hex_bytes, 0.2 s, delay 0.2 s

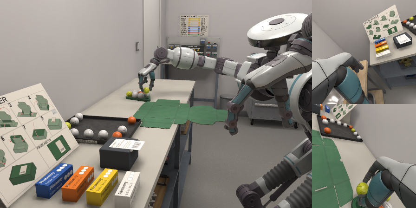R -62 401 1763, -1 100 -1, -87 -1 -48, 22, tips 21 29 153, 23 86 155, 9 56 78. L 243 216 601, 0 100 0, 98 0 17, 119, tips 21 14 152, 30 -130 154, 6 -130 154. Base. Camera 494, 0 28 96, 100 -1 0

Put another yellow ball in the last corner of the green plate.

7F07F27FD800800800F28800800800800800800800800800800800800800800800000800800800800800800800800800800800800
